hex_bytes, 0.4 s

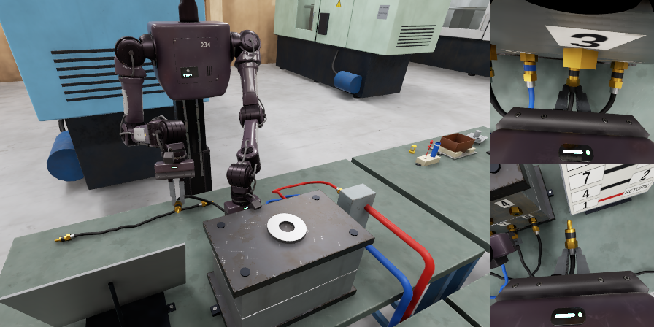R -197 518 658, 6 93 -36, -98 -1 -20, 13. L 8 650 657, 8 98 -16, -92 1 -40, 14. Base. Camera 1586, 1 51 86, 100 -1 0

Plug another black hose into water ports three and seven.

8097FF80A800800800FF181F803802804813803FF1805800800
